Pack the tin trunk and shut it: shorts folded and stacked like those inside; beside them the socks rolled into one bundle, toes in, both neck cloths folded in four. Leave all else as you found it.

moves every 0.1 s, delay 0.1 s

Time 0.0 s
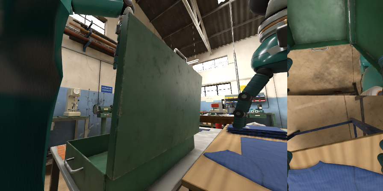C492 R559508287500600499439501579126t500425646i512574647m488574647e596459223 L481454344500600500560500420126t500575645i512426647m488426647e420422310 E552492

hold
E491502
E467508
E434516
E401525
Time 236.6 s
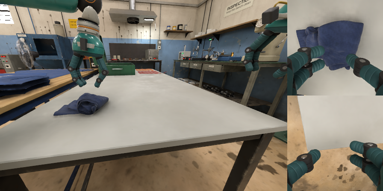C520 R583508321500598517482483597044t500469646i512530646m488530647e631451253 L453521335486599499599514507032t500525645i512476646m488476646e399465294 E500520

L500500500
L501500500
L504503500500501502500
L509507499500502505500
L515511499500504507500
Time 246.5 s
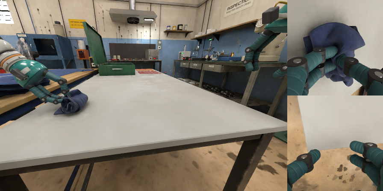C520 R583508321500598517482483597044t500469646i512530646m488530647e631451253 L429534333565574514573433516000t500509645i512496646m488495646e366472257 E500520

hold
hold
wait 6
L500500500499500501500t500474485i500521488m500519490
L499501499499500502500t500485492i500510494m500509495
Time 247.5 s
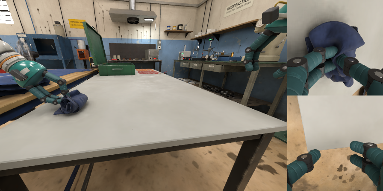C520 R583508321500598517482483597044t500469646i512530646m488530647e631451253 L429534333565575514573433516000t500509645i512496646m488495646e366472256 E500520

L498501499499500504500t500499499i500497499m500497500
L497501500499500506500t500504501i500493500m500493501
L497501500499500506500t500508501i500489500m500490501
L497502499499500506500t500506501
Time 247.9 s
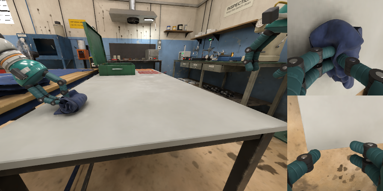C520 R583508321500598517482483597044t500469646i512530646m488530647e631451253 L428534333560579513577439517004t500512645i512491646m488490646e366471257 E500520

L497502499498500508500t500508500i500492500m500493500e502493504
L497501499498500509500t500507500i500494501
L497500500497500510500t500508500i500492501m500495500
L497501499497500512500t500507499i500495500m500495500
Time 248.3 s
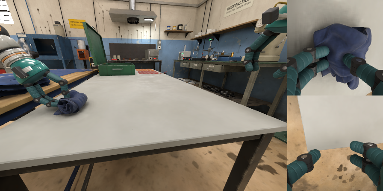C520 R583508321500598517482483597044t500469646i512530646m488530647e631451253 L426535332550586511584448518022t500521646i512482646m488483647e367469259 E500520

L497500499497500513500t500507499i500496500m500495500
L497500499497500513500t500507499i500496500m500495500
L497501500497500513500m500496500
L497500500497500514500t500504500i500495500m500495500
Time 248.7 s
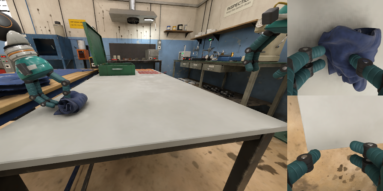C520 R583508321500598517482483597044t500469646i512530646m488530647e631451253 L425535332534594507592466520036t500530645i512477647m488477647e369467263 E500520

L497497500497500514500
L499493500498500512500t500503500i500495500m500495500
L500489499498500509500
L501485500498500507500t500504500i500495500m500495500
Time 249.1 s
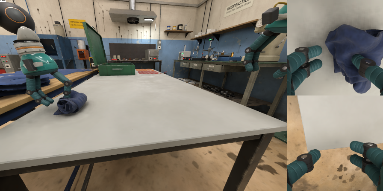C520 R583508321500598517482483597044t500469646i512530646m488530647e631451253 L423533332515599504597484521045t500534645i512472647m488472647e372467268 E500520

L501483500498500507500
L501483500499500506500i500495500m500495500
L502486500499500505500t500500501i500496500m500496500
L504488501499500504500t500502501i500494500m500494500
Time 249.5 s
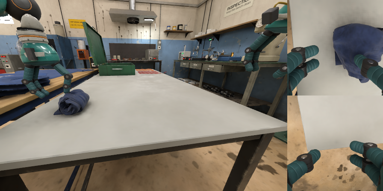C520 R583508321500598517482483597044t500469646i512530646m488530647e631451253 L424527331506600502598494521053t500537645i512467647m488467647e374464271 E500520

L507493501
L508496502500501501500t500503500i500496500m500495500
L509497502t500503500i500496500m500496500
L509497502500501501500t500504500i500496500m500496500
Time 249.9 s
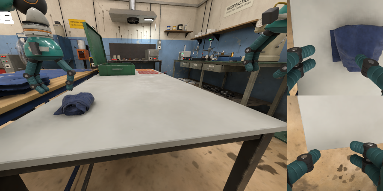C520 R583508321500598517482483597044t500469646i512530646m488530647e631451253 L426524332503600501598497520061t500540646i512462647m488462647e377464274 E500520

L509497502t500504500i500495500m500496500
L509497502499501501500t500504500m500496500
L509497501t500505500i500495500m500495500
L509497501500501501500
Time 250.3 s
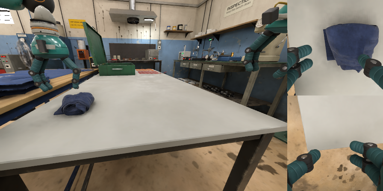C520 R583508321500598517482483597044t500469646i512530646m488530647e631451253 L430522333501600500598499519070t500544646i512457647m488457647e379464277 E500520

L508497502t500505500i500495500m500495500e504496504
L508498502i500496500m500496500
L507498501t500504500i500496500m500496500
L505499501500501501500
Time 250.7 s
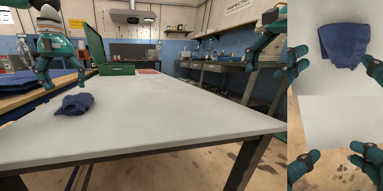C520 R583508321500598517482483597044t500469646i512530646m488530647e631451253 L434521333501600500598499518080t500549646i512452647m488452647e381463279 E500520

L503499501
hold
hold
hold
L500502500t500501500i500498500m500498500
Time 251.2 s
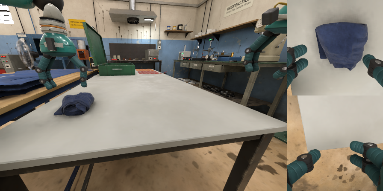C520 R583508321500598517482483597044t500469646i512530646m488530647e631451253 L435521334500600500598500518084t500551646i512450647m488450647e382464280 E500520

L501504500501499500500t500503500i500496500m500496500
L503506500503498500500t500504500
L503507499504498500500i500497500m500497500
L503507499504499500500t500504500i500496500m500496500
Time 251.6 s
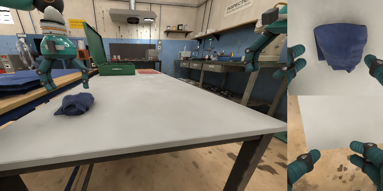C520 R583508321500598517482483597044t500469646i512530646m488530647e631451253 L436523334500600503598500519090t500554646i512447647m488447647e382464280 E500520

L504508500503498499500
L504508500503498500500t500505500i500495500m500495500
L503508500504498500500t500503500i500497500m500497500
L503508500504498500500t500505500i500495500m500495500
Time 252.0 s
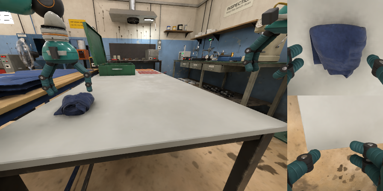C520 R583508321500598517482483597044t500469646i512530646m488530647e631451253 L437526334500600508598498522099t500559646i512443647m488443647e381465279 E500520

L503508500503499500500t500503500i500497500m500497500
L503509500503499500500t500504500i500496500m500496500
L503511500503499500500i500497500m500497500
L501514500t500503500
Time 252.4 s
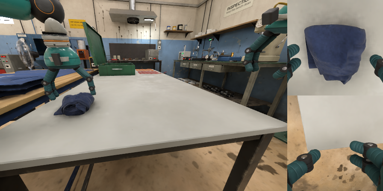C520 R583508321500598517482483597044t500469646i512530646m488530647e631451253 L439530334500599513597497524107t500563646i512439647m488439647e381467279 E500520

L500515500
L500516501
L500516501
L500513500
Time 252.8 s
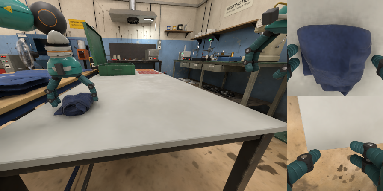C520 R583508321500598517482483597044t500469646i512530646m488530647e631451253 L439537334500599514597496524111t500565646i512437647m488437647e381470279 E500520

L500510499
L500505500
Lm500499500
hold
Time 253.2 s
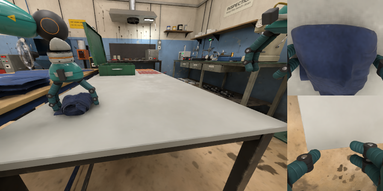C520 R583508321500598517482483597044t500469646i512530646m488530647e631451253 L439540334500599514597497524111t500565646i512437647m488437647e381472279 E500520

hold
Lt500498500
Lt500495501i500502501m500503501
Lt500489501i500507501m500508501
Lt500479502i500515502m500516502
Lt500469499i500524501m500526502
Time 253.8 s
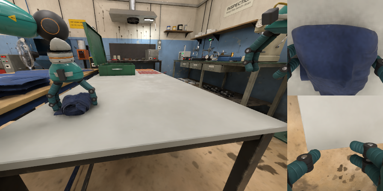C520 R583508321500598517482483597044t500469646i512530646m488530647e631451253 L439540334499599514597497524101t500558647i512441648m488438647e381472279 E500520

Lt500478499i500518501m500522502
Lt500493498i500507499m500514500
Lt500504500m500507500
Lt500510500i500494499m500501499
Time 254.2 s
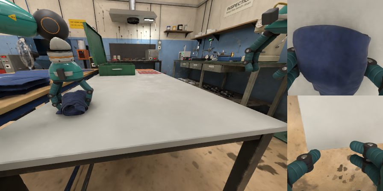C520 R583508321500598517482483597044t500469646i512530646m488530647e631451253 L439539334499599514597498524062t500535646i512459649m488453648e381472279 E500520

Lt500516500i500489499m500494500
Lt500518499i500486499m500491499
Lt500514499m500490499
Lm500490499
